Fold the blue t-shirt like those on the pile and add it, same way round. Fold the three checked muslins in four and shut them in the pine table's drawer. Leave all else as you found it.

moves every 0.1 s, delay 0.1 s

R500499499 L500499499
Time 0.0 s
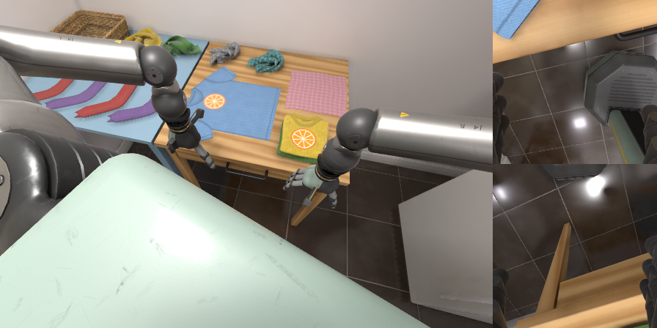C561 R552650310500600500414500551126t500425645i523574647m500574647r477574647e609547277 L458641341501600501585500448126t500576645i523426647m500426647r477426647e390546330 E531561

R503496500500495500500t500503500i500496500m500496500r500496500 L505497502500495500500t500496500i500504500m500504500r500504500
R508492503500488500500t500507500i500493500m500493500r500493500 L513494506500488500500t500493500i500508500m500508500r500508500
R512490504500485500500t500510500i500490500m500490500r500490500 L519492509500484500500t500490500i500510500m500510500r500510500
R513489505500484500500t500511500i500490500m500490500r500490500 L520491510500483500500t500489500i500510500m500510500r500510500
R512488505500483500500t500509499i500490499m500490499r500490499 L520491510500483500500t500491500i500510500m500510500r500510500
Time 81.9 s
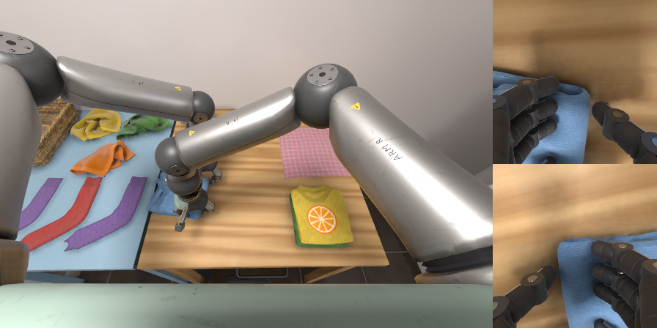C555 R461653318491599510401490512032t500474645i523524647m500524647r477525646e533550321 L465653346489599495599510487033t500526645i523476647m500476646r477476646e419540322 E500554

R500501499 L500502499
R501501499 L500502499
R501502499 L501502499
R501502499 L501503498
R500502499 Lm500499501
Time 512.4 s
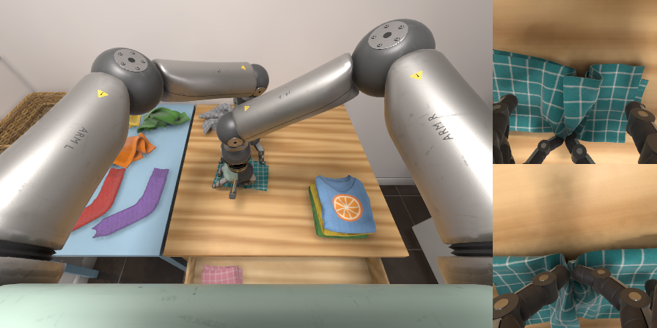C555 R496653343501599517400500509001t500486643i523588641m500505644r477578645e553537324 L501647364499599485600500490108t500561649i523417643m500435650r477413640e455546325 E500554

Lt500506498
Lt500502499m500501500
L501501498500499500500t500497499m500505500r500498499
L503502498t500492500m500508500
L503503498t500490499m500510499
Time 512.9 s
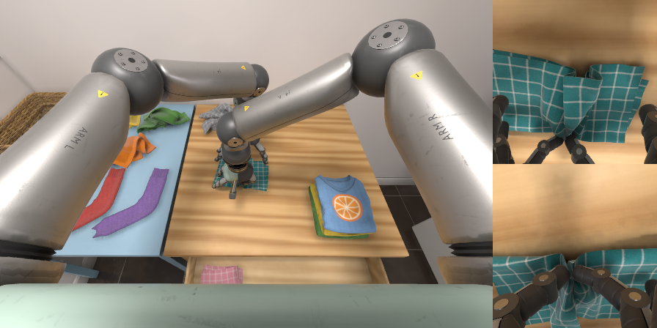C555 R496653343501599517400500509001t500486643i523588641m500505644r477578645e553537324 L502647364499599485600500491126t500573645i523397629m500429647r477397629e455546325 E500554

L503503498t500490499m500510499
Lt500491500m500510500
L500500498t500493500m500510500
Lt500494500m500511500
Lt500494500m500511500
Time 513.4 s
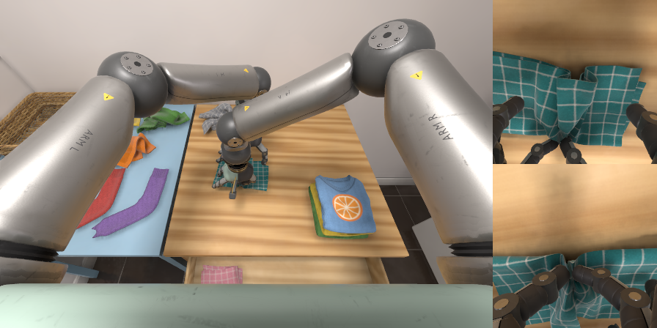C555 R496653343501599517400500509001t500486643i523588641m500505644r477578645e553537324 L503648364499599485600500491100t500560645i523397629m500443647r477397629e456547325 E500554

Lt500493500m500512500
Lt500492500m500512500
Lt500492500m500511500
Lt500491500m500505500
Lt500491499m500504500
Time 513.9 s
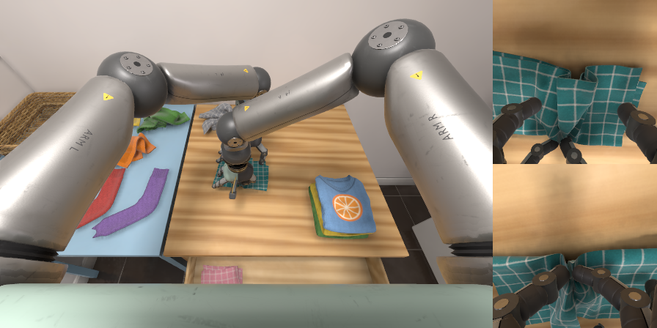C555 R496653343501599517400500509001t500486643i523588641m500505644r477578645e553537324 L503649364499599485600500491072t500551645i523397629m500461647r477397629e456547325 E500554

Lt500491500m500502500
Lt500491500
Lt500500499m500504500
Lt500497499i500503502m500509498r500502502
Lt500498500i500500499m500499500r500501500
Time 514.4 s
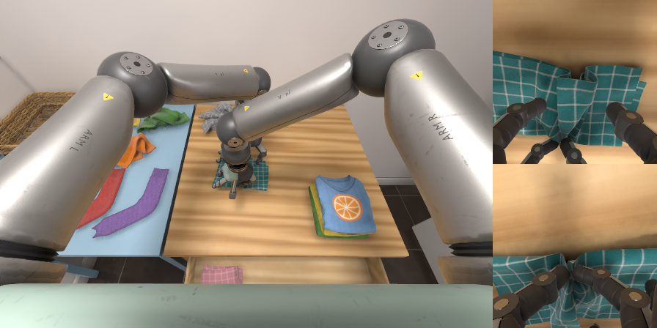C555 R496653343501599517400500509001t500486643i523588641m500505644r477578645e553537324 L503649364499599485600500491057t500540645i523397629m500465647r477397629e456547325 E500554

Li500499499m500501500
Lt500497500m500495501r500498498
Lt500498500
hold
hold
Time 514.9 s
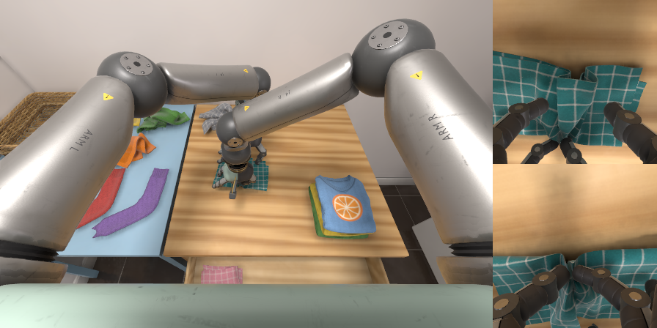C555 R496653343501599517400500509001t500486643i523588641m500505644r477578645e553537324 L503649364499599485600500491054t500538645i523397629m500466647r477400632e456547325 E500554

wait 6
L500502498
L500504498500500501500
L500504498
hold
hold
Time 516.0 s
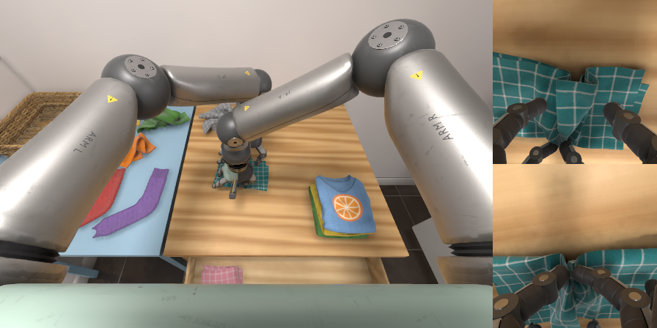C555 R496653343501599517400500509001t500486643i523588641m500505644r477578645e553537324 L503650364498599485600501491054t500537645i523397629m500465647r477399631e457548325 E500554

hold
L499499499
L499500499
hold
L500500498
L500500498
L500501498
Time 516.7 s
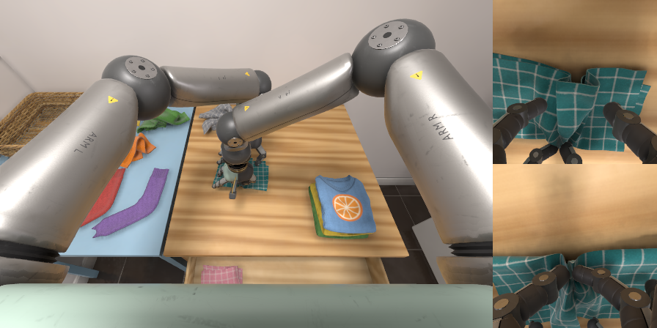C555 R496653343501599517400500509001t500486643i523588641m500505644r477578645e553537324 L503651364498599485600501491054t500537645i523397629m500465647r477399631e457549325 E500554

Le502508499
hold
L499500498e501508499
L499501498
Le502508499
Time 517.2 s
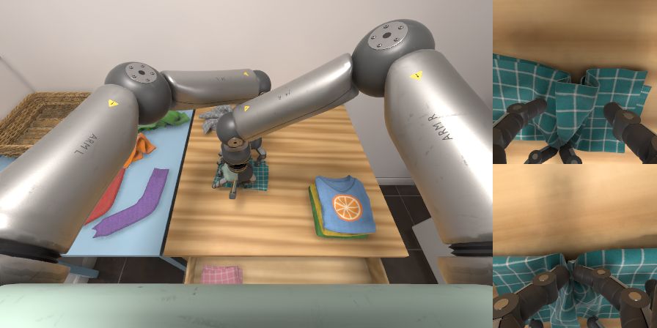C555 R496653343501599517400500509001t500486643i523588641m500505644r477578645e553537324 L503652363498599485600501491054t500537645i523397629m500465647r477399631e457551325 E500554

L500499499
hold
hold
Lt500501500m500498500
Lt500505500m500494500e502506499
L500500498t500508500m500491500
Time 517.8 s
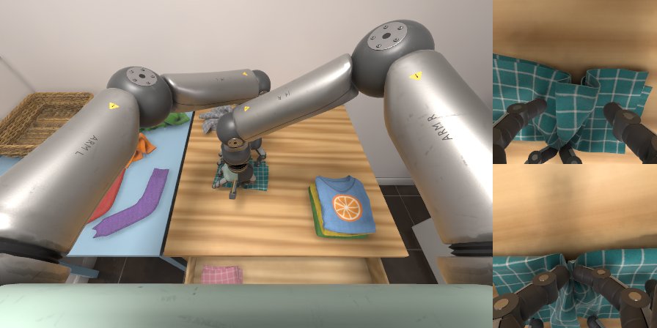C555 R496653343501599517400500509001t500486643i523588641m500505644r477578645e553537324 L503652364498599485600501491055t500537645i523397629m500465647r477399631e457553325 E500554

L499501498t500511500m500489500e502511499
Lt500512500m500489500
L499501498t500513500m500488500
Lt500513500m500488500e504507499
L500500498t500513500m500489500
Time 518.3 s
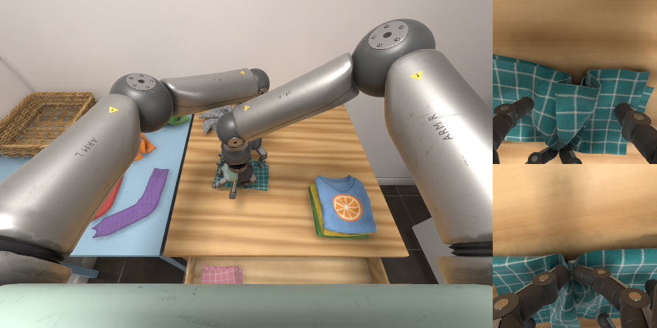C555 R496653343501599517400500509001t500486643i523588641m500505644r477578645e553537324 L503652363498599485600501491082t500550645i523397629m500450647r477399631e456556324 E500554

L500501498
Le503507498
L500500498
hold
L499500498t500501500e504507499
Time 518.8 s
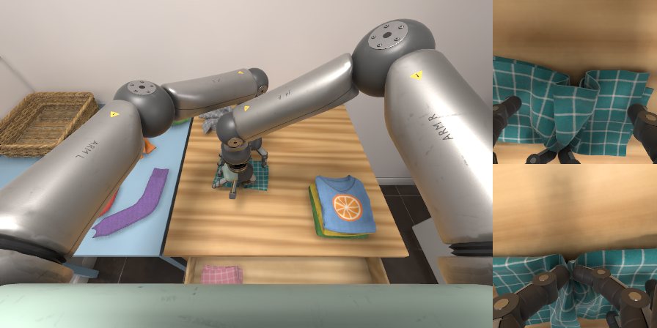C555 R496653343501599517400500509001t500486643i523588641m500505644r477578645e553537324 L503653363498599485600501491104t500562645i523397629m500440647r477399630e456559324 E500554

hold
L500500498
hold
hold
hold
R500499499500500502500 Lt500496500m500502500r500499499
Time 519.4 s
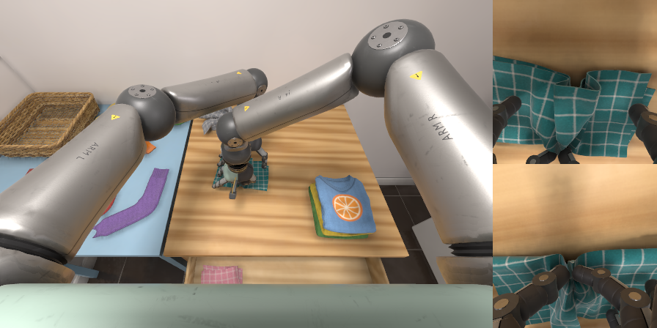C555 R496653343501599517400500509001t500486643i523588641m500505644r477578645e553537324 L503653363498599485600501491106t500563645i523397629m500440647r477399630e456561324 E500554

R500499499501499504500 L500499499t500492500m500506500
R501499498501499505500 Lt500489500m500509500
R501499498501500505500 Lt500490500m500511500r500498498e505496500
R501499499501499504500 Lt500493500m500511500
R501499499501499504500 L499499499t500494500m500504500
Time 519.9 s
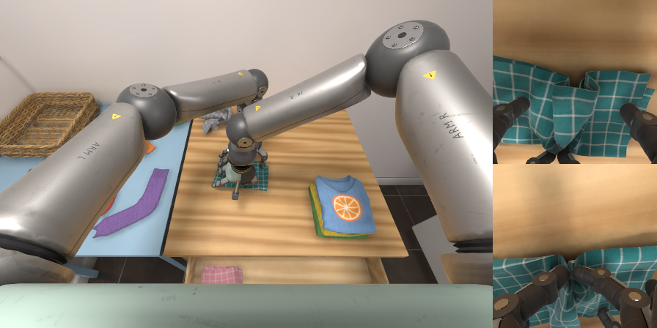C555 R496653343494598518401492508001t500486643i523588641m500505644r477578645e558537324 L503654363498599485600501491085t500553645i523397629m500450647r477400631e456560324 E500554

R500499499501499505500 L499499499499500500500t500495500m500504500e507496499
R500499499501499505500e511500500 Lm500500499e508494500
R501499499501499504500 L500498499500500501500t500501500i500502502m500507499r500498498
R501499499501500504500 Li500500501m500501500
R501500498500499504500 Lt500499500m500502501e505497500
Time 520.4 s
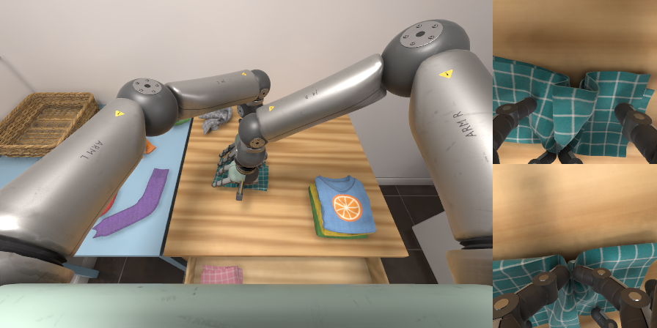C555 R496653343486597520401484506001t500486643i523588641m500505644r477578645e564537324 L503653364497599484600502491075t500549645i523398629m500457646r477400632e458558324 E500554

R500499499501499504500 Lt500495500r500497497
R500499500501500503500 Lt500498500m500505500r500497497
Lt500495500i500501501m500510499r500499499
Lt500499500i500499499m500499500r500497497
Lt500498500r500497498
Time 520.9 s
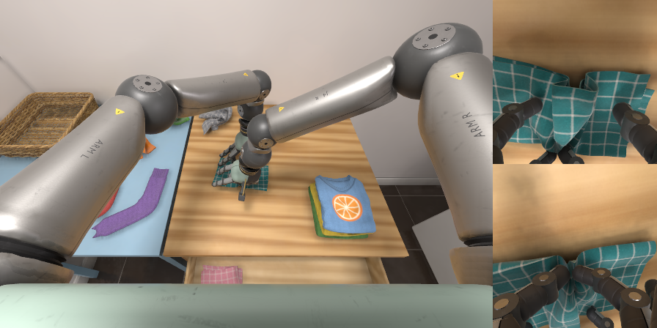C555 R496653343481596521402479505001t500486643i523588641m500505644r477578645e569538324 L503653364497599484600502491066t500546645i523399631m500462647r477401633e458556324 E500554

hold
Li500498498r500496496
Lr500498498
hold
hold
L499501499499501500500
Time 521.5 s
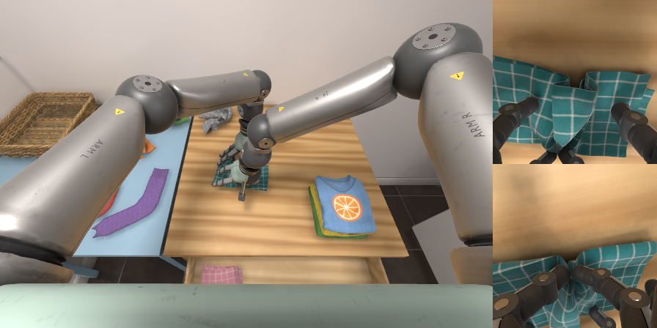C555 R496653343481596520402479505001t500486643i523588641m500505644r477578645e569538324 L503653364497599484600502491071t500545645i523399631m500457647r477398629e458556324 E500554

L499502499e509499498
L500503498e507498499
L499502499e506499500
hold
L499500498
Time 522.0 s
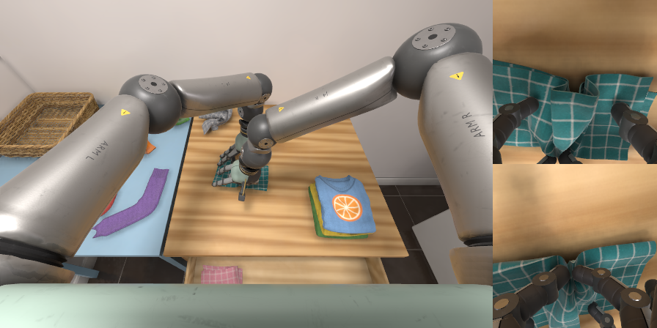C555 R496653343481596521402479505001t500486643i523588641m500505644r477578645e569538324 L503655364497599483600502490071t500545645i523399631m500457647r477398629e460556324 E500554

hold
hold
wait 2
L499500498
hold
L499500499
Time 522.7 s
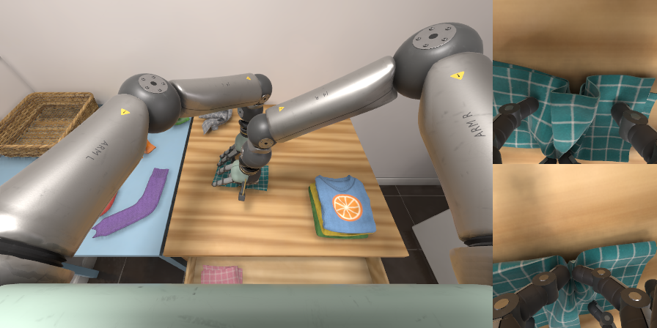C555 R496653343481596521402479505001t500486643i523588641m500505644r477578645e569538324 L503655364497599483600502490071t500545645i523399631m500457647r477398629e460556324 E500554

L499500499
L500500498
L500500498
L499500498
L499501498
hold
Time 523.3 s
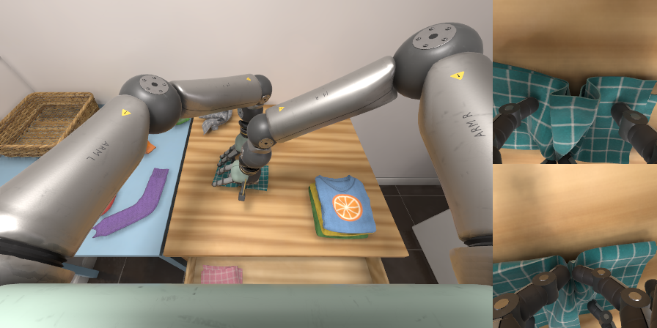C555 R496653343481596521402479505001t500486643i523588641m500505644r477578645e569538324 L503655364497599483600502490071t500545645i523399631m500457647r477398629e460556324 E500554

hold
R500499499 L499500498
hold
Lt500499499
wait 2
Lt500504500m500496500
Lt500509500m500491499
L499500498t500514500m500487499
Lt500518499m500486499
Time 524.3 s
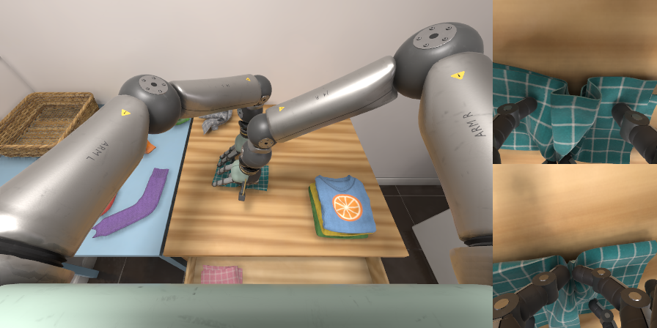C555 R496653343481596521402479505001t500486643i523588641m500505644r477578645e569538324 L503655364497599483600502490076t500547644i523399631m500454647r477398629e460556324 E500554

Lt500520499m500489500
Lt500521497m500490500
L500500499t500518496m500491500
Lt500514497m500490500
Lt500507500m500491500
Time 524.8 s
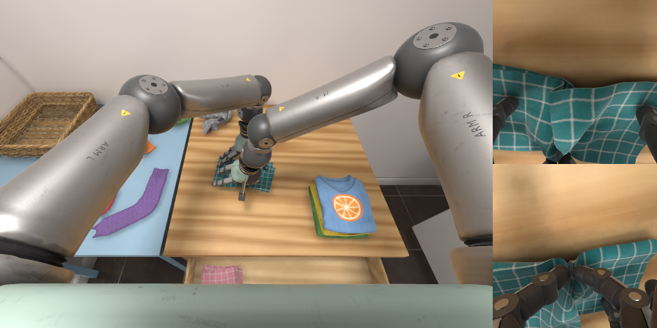C555 R496653343481596521402479505001t500486643i523588641m500505644r477578645e569538324 L503656364497599483600502490119t500572643i523399631m500436647r477398629e460556324 E500554

L499500498t500502501
Lt500497503
L499500498t500496503
L499501498t500495503
Lt500494503
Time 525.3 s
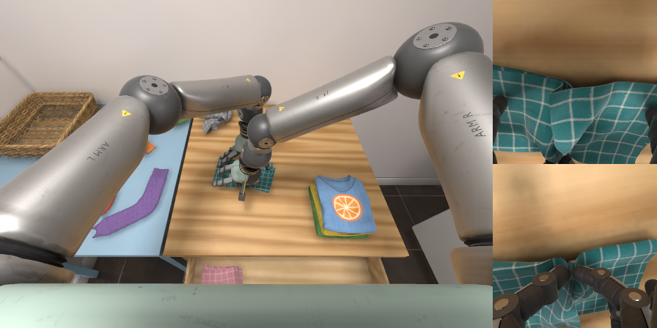C555 R496653343481596521402479505001t500486643i523588641m500505644r477578645e569538324 L503656364497599483600501490126t500579643i523399631m500427646r477398629e460556324 E500554

L499500498
Lt500494503
Lt500494502
Lt500494502
Lt500494502
hold
L498500498t500495502
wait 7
L499497498500501500500
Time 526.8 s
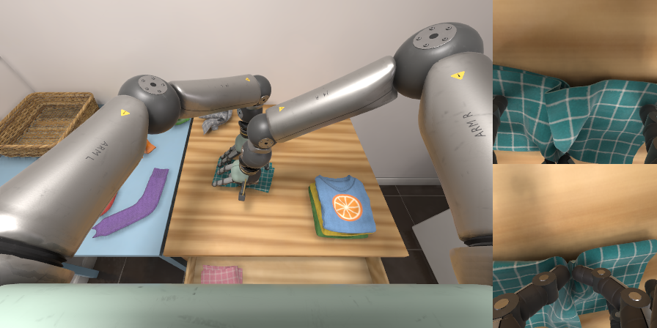C555 R496653343481596521402479505001t500486643i523588641m500505644r477578645e569538324 L503656364498599483600501490126t500574645i523399631m500427646r477398629e460556324 E500554

L498494498500501501500
L497493499500501501500t500498501e506493500
L499493499499502501500t500502499e507492499
L499495498t500504499e507496498
L500498498500500500500e504501499
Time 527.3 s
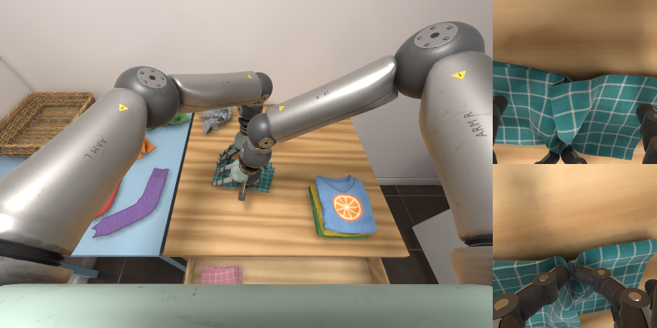C555 R496652343481596521402479505001t500486643i523588641m500505644r477578645e569537324 L503653364497598483599501488126t500571646i523399631m500427646r477398629e460553324 E500554

Lt500502499
hold
L499500498
hold
L499498498t500497500m500504500
L498497498t500494500m500507500
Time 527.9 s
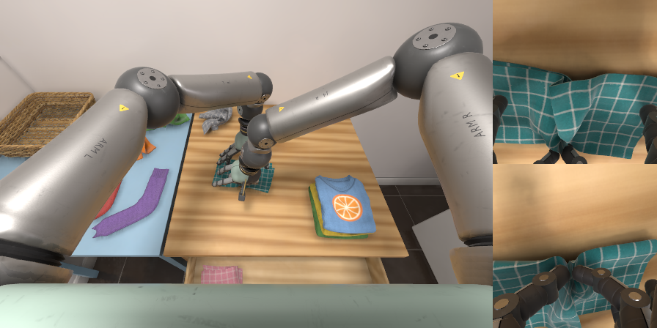C555 R496653343481596520402479505001t500486643i523588641m500505644r477578645e569538324 L503653364497598483599501488126t500574645i523399631m500427646r477398629e460553324 E500554

L497497499t500491500m500510500
L497497499t500489500m500510500
L497497498t500491500m500511500
L497497498t500492500m500511500
L497497499t500494500m500511500
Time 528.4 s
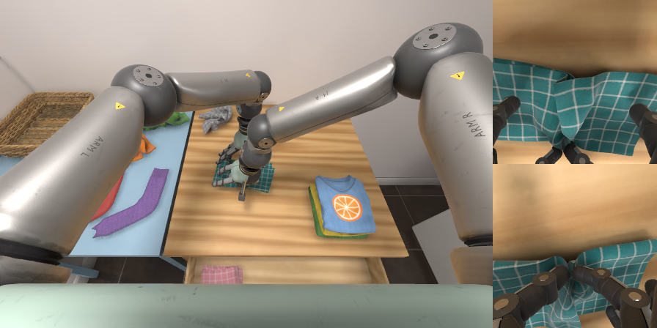C555 R496653343481596520402479505001t500486643i523588641m500505644r477578645e569538324 L502652364497598483599501488107t500564645i523399631m500439647r477398629e459552324 E500554

L497497499t500494499m500511500
Lt500494499m500511500
L498497498t500493499m500512500
L498497498t500492500m500512500
Lt500491500m500512500
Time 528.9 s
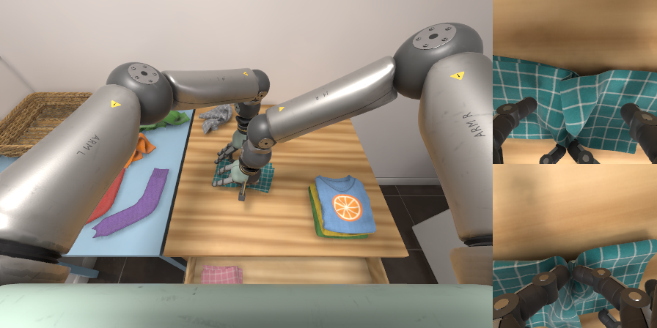C555 R496653343481596520402479505001t500486643i523588641m500505644r477578645e569538324 L501651364497598483599501488079t500554645i523399631m500457647r477398629e457551325 E500554

Lt500490500m500512500
Lt500491500m500506500
Lt500491500m500505500
Lt500491500m500504500
Lt500490500
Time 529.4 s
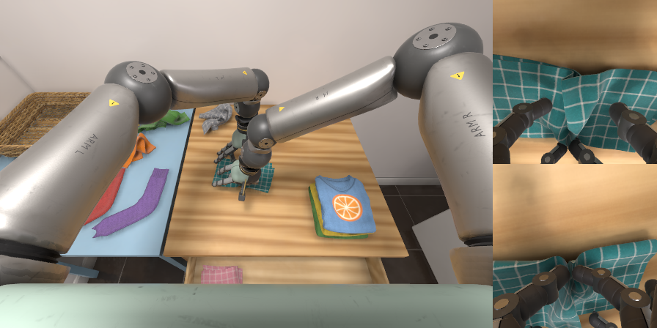C555 R496653343481596520402479505001t500486643i523588641m500505644r477578645e569538324 L500651364497598483599501488054t500542645i523399631m500470647r477398629e457551325 E500554

Lt500488500
Lt500498500i500499499m500505499
Lt500495499i500501501m500510498r500504504
Lt500498500i500498498m500499500r500499500
Li500498498m500499500
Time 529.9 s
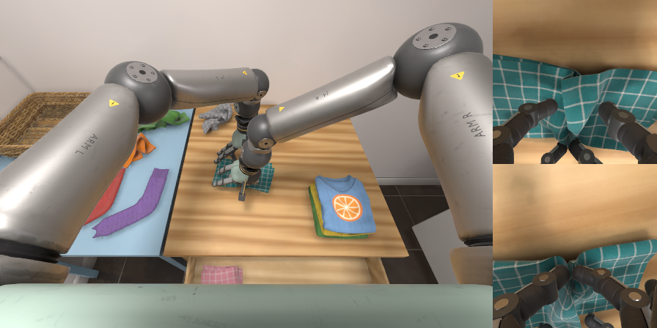C555 R496653343481596520402479505001t500486643i523588641m500505644r477578645e569538324 L500651364497598483599501488037t500532645i523399631m500477646r477398630e457551325 E500554

Lt500497500m500495501
Li500497497
Li500497497
hold
Lm500499500
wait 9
L499502499500501499500
L499504499
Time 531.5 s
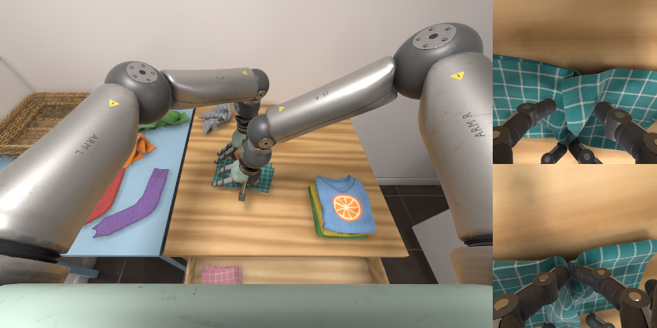C555 R496653343481596520402479505001t500486643i523588641m500505644r477578645e569538324 L500651364497598483599501488037t500528645i523400631m500474647r477398630e457551325 E500554

L499505498
L500505498
L500505499
L500505499
hold
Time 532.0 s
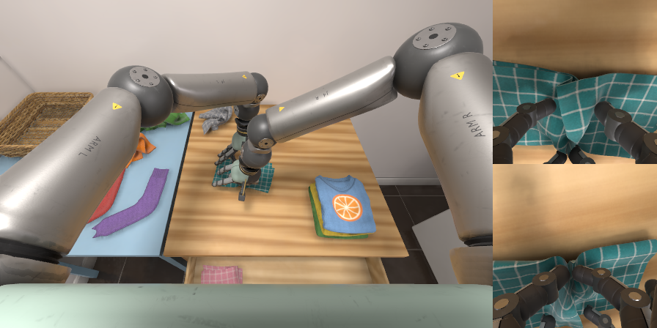C555 R496653343481596520402479505001t500486643i523588641m500505644r477578645e569538324 L500654364498598483599500487037t500528645i523400631m500474647r477398630e457553324 E500554

L499500498
hold
hold
hold
L500501498
L499502498
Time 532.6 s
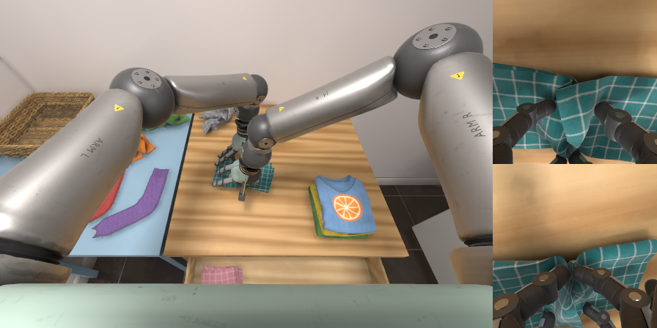C555 R496653343481596520402479505001t500486643i523588641m500505644r477578645e569538324 L500655364498598483599500487037t500528645i523400631m500474647r477398630e457553324 E500554

L499502498
L499502498
L500502498
L499503498
L499502498t500499500
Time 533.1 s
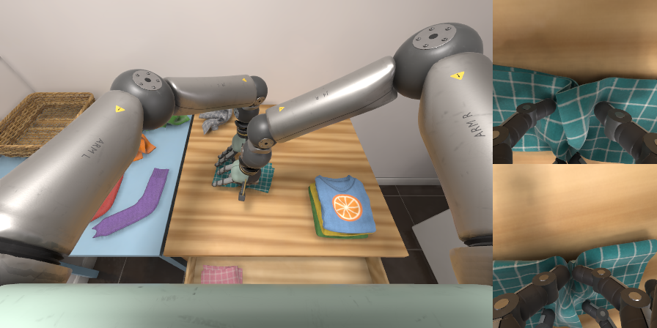C555 R496653343481596521402479505001t500486643i523588641m500505644r477578645e569538324 L500656364498598483599500487037t500528645i523400631m500474647r477398630e457554325 E500554

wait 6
Lt500497500i500498498m500503500
Lt500495500m500505500
hold
Lt500496500m500504500
Lt500496500m500504500
Lt500496500m500504500
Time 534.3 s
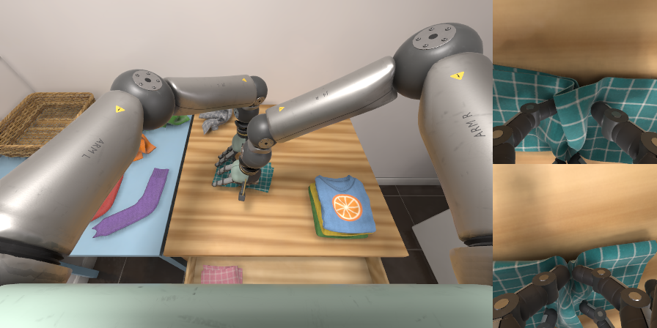C555 R496653343481596521402479505001t500486643i523588641m500505644r477578645e569538324 L501656364498598483599500487029t500525645i523401632m500478646r477398630e457554325 E500554

L499501498t500496500m500504500
Lt500496500m500504500
L499502498t500496500m500504500
Lt500496500m500504500
Lm500504500
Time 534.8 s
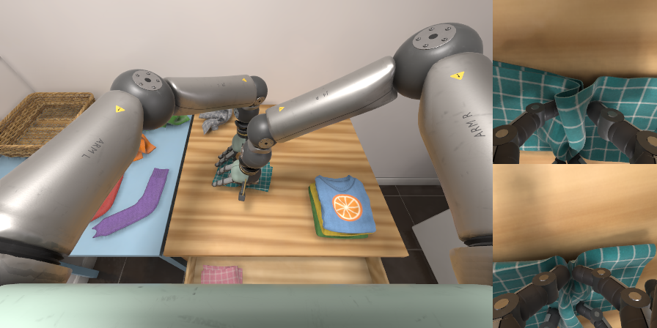C555 R496653343481596521402479505001t500486643i523588641m500505644r477578645e569538324 L501656364498598483599500487020t500520644i523401632m500483646r477398630e457554325 E500554

Lt500496500m500504500
L499501498m500504500
Lt500496500m500504500
Lm500505500
L499502498t500496500
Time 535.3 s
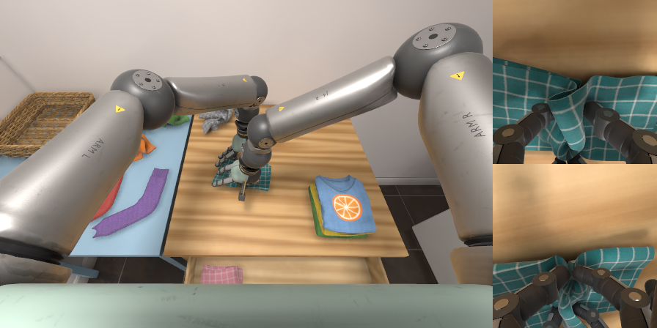C555 R496653343481596521402479505001t500486643i523588641m500505644r477578645e569538324 L501656364498598483599500487011t500516644i523401632m500488646r477398630e457554325 E500554

Lt500496500m500505500
Lm500505500
Lt500496500m500505500
L499501498t500496500m500505500
Lt500495500m500501499
Lt500495500m500501499
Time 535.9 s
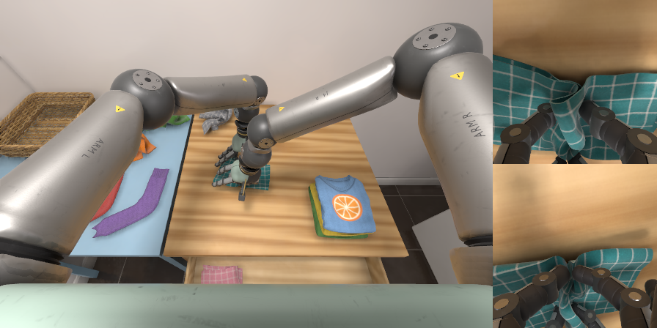C555 R496653343481596521402479505001t500486643i523588641m500505644r477578645e569538324 L500655364498598483599500487004t500513645i523401632m500492647r477398630e457554325 E500554

Lt500498499m500505498r500499499
L499502498t500496498i500499499m500511496r500501501
Lt500493496i500502502m500516493r500504504
Lt500492496i500505504m500516493r500507506
Li500506505r500508506
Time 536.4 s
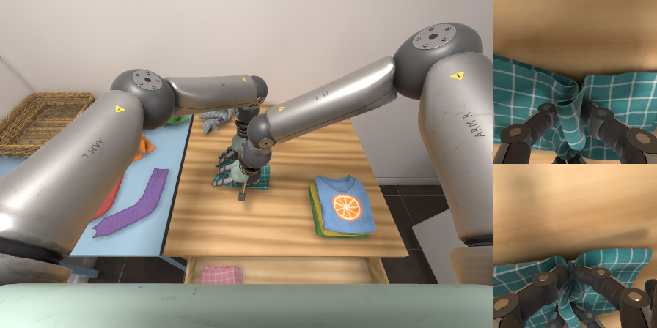C555 R496653343481596521402479505001t500486643i523588641m500505644r477578645e569538324 L501656364498598483599500487002t500512645i523402634m500493647r477401632e457554325 E500554

Li500506505r500507505
Li500506504r500506504
Lr500507504
L499502498r500507504
Lr500507504
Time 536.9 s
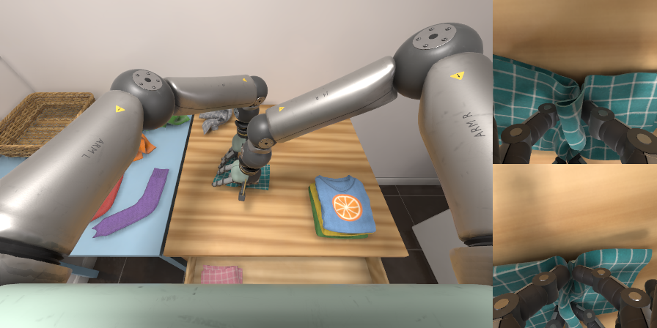C555 R496653343481596521402479505001t500486643i523588641m500505644r477578645e569538324 L500656364498598483599500487002t500512645i523413641m500493647r477410639e457554325 E500554

Lr500506503
Lr500505503
Lr500504502
L499501498r500504502
Lr500502501
Lr500502500
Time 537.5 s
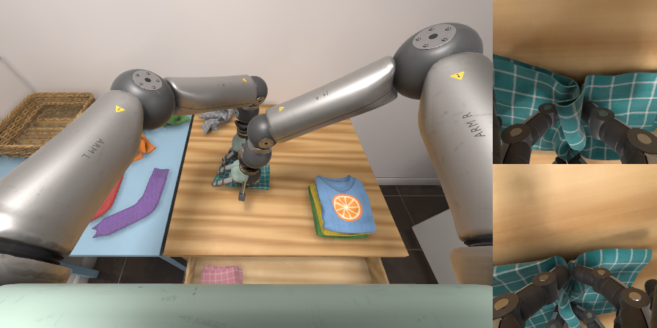C555 R496653343481596521402479505001t500486643i523588641m500505644r477578645e569538324 L500656364498598483599500487002t500512645i523415643m500493647r477421645e457554325 E500554

L499502498r500501500
Lr500501500
hold
hold
L499501498
hold
L499502498
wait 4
L499501498
hold
hold
R500496499 L499498498
R500492499 L499494498
R499490499 L499491499
